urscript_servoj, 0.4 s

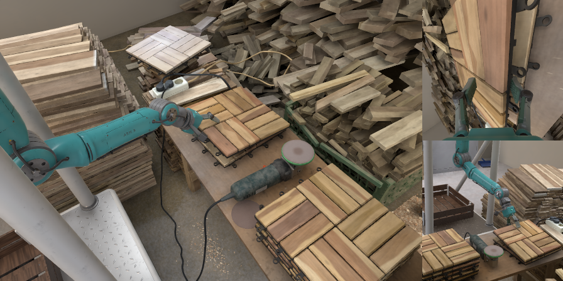R joints -14 -8 85 -13 -36 -70, 800 93 74, 67 3 -74, -74 -3 -67, 66. Camera 424 -606 882, 32 59 -74, 84 -54 -7
servoj([-0.2445, -0.1397, 1.4788, -0.2301, -0.6259, -1.2297])
rq_move(79)

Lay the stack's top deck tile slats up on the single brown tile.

servoj([-0.2606, -0.1850, 1.4716, -0.2627, -0.5817, -1.1830])
rq_move(80)
